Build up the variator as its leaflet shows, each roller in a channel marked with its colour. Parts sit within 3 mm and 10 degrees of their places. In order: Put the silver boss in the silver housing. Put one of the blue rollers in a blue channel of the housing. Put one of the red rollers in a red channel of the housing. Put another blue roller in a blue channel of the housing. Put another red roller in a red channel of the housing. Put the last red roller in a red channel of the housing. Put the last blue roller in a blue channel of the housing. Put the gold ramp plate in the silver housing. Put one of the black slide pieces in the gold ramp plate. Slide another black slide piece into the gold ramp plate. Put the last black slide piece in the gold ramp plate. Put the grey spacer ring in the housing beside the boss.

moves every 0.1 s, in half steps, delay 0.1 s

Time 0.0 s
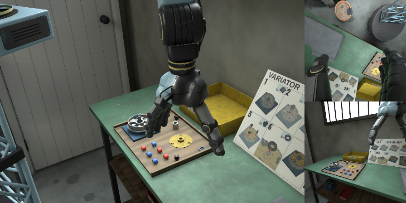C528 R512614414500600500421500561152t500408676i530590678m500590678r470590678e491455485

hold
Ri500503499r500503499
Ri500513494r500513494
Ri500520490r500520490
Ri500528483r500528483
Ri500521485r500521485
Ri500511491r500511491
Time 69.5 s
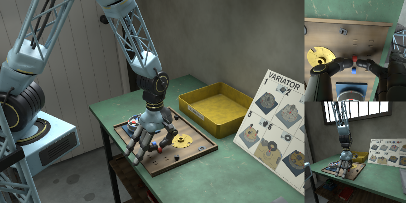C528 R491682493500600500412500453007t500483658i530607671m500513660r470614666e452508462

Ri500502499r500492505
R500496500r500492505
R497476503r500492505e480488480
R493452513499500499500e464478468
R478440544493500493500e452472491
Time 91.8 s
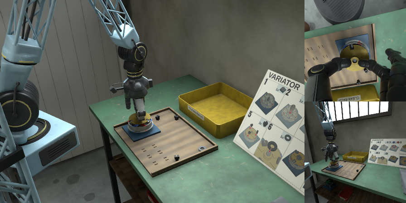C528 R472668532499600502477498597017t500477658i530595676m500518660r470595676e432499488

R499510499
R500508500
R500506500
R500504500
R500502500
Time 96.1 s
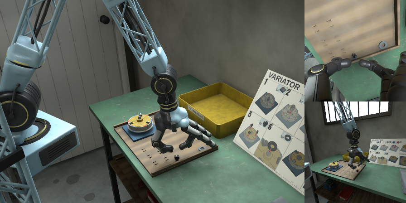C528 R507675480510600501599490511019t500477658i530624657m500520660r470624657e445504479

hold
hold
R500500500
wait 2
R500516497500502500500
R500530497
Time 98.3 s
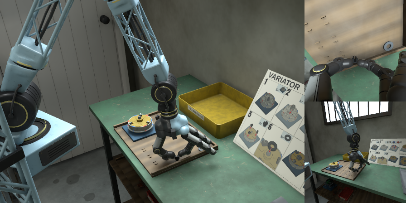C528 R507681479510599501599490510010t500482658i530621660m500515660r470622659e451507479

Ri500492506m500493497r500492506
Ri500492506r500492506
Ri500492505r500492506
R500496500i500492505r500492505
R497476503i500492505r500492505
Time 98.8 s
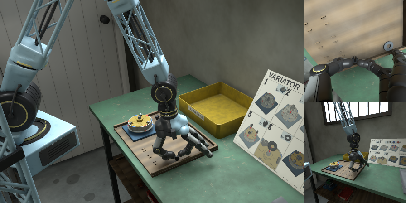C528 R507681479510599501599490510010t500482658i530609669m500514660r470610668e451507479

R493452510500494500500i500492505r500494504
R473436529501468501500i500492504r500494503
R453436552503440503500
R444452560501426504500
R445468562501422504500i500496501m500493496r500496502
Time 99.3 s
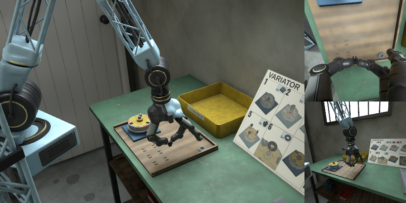C528 R500668487509599505592490538010t500482658i530598675m500514660r470600674e438500477

R447480560501420504500
R448486556503420506500
R451490556501420507500
R451494556501420507500
R450496557500420506500
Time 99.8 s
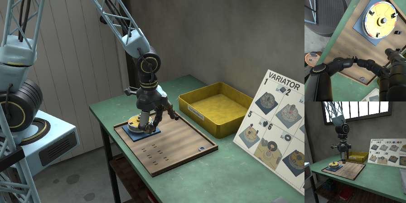C528 R486663503500600507542493590010t500482658i530594676m500514660r470597676e430496474

R448496559500420506500
R445500564499420504500e506502506
R444504566499424504500e508504511
R444508563499434504500
R448510559500448503500
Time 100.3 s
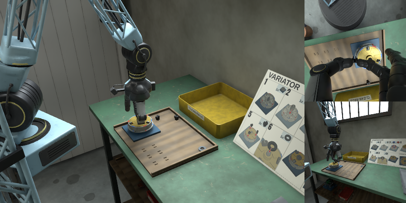C528 R471663519492600502471496596010t500482658i530594676m500514660r470597676e430496476

R463514542500470503500
R477516525
R490512513
hold
hold
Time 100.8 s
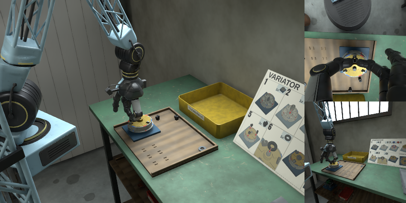C528 R464666527491600500454496589010t500482658i530594676m500514660r470597676e433498481

hold
hold
hold
R500500500503498500500
R500504500506498500500
R500506500
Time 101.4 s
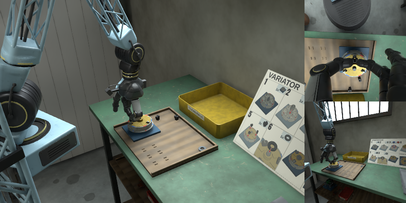C528 R464666527491600501453494588010t500482658i530594676m500514660r470597676e433498481

R499508499
R497508500501500501500
R496506501
R497506500
R497504500
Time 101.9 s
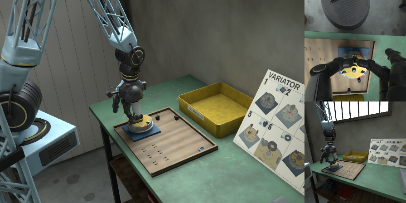C528 R464668527490599503453492588010t500482658i530594676m500514660r470597676e435499480

R499504499
R500502497
R501502496
R500502497
R500504500
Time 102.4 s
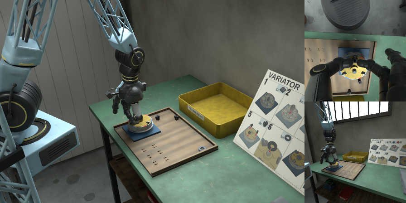C528 R464669527490599503453492588010t500482658i530594676m500514660r470597676e435499480

R499504501
R499506501
R500508500
R501508501
R500500500
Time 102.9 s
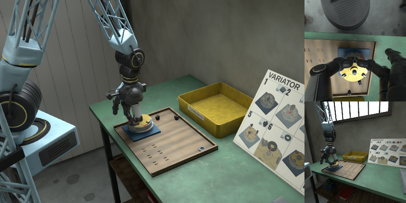C528 R464670527490599503453492588010t500482658i530594676m500515659r470597676e437500481

hold
hold
hold
hold
hold
R501494501
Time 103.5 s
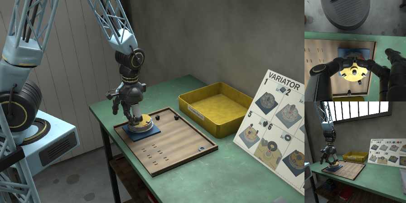C528 R464670527490599503453493588010t500482658i530594676m500514660r470597676e436500481

R503490503500502500500
R503492500
R501500499
hold
hold
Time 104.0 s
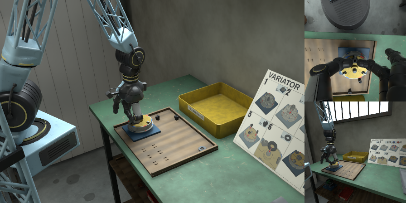C528 R464669527490599503454492589010t500482658i530594676m500514660r470597676e435499480

R497500503
R496502507
hold
hold
R500500500
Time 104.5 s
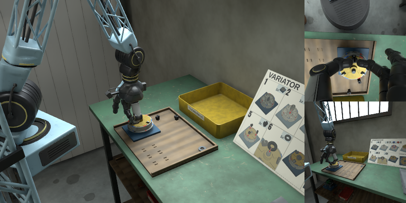C528 R464669528490599503454493589010t500481658i530594676m500514660r470597676e436499481

R500502497
hold
hold
hold
hold
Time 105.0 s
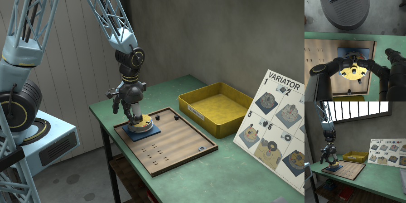C528 R464669527490599503454492589010t500481658i530594676m500514660r470597676e436499481

hold
R500504500
R500506500
R501508501
R501508501
R500500500
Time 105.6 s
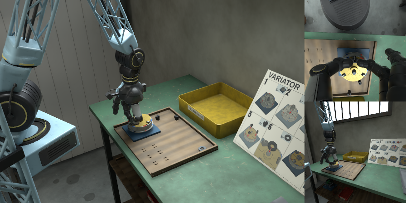C528 R464670527490599503454493589010t500481658i530594676m500515660r470597676e437500481

R500498500
hold
hold
hold
hold
R501492501
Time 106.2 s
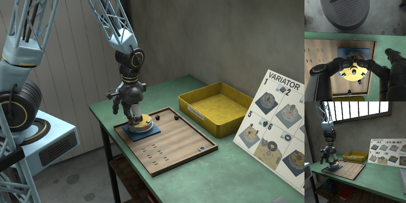C528 R464670527490599503454493589010t500481658i530594676m500514660r470597676e436500481

R501482501
R500480500
R499486499
R500494500
R500498500
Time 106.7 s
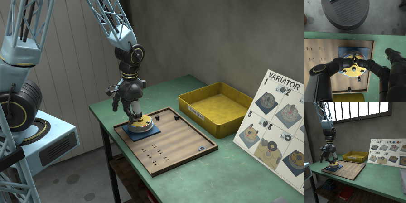C528 R464666527490599503454493589010t500481658i530594676m500514660r470597676e433498480

hold
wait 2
R501490501496500504500
R501482501491500511500
R503490503488500517500
R506504503486498520500
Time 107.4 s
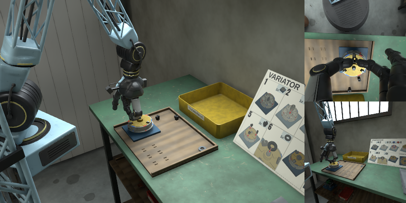C528 R464664528487599500454494589010t500481658i530594676m500514660r470597676e433498480

R506512503488498517500
R503512503491500511500
hold
R500502500499500501500
hold
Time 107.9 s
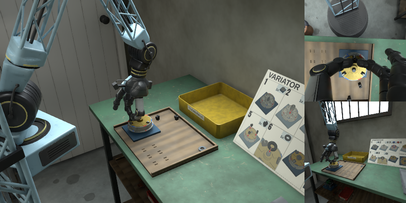C528 R464666528475596492454496589010t500481658i530594676m500514660r470597676e442503483

hold
hold
R499504499
R499508499499500501500
R499508499
R500508500
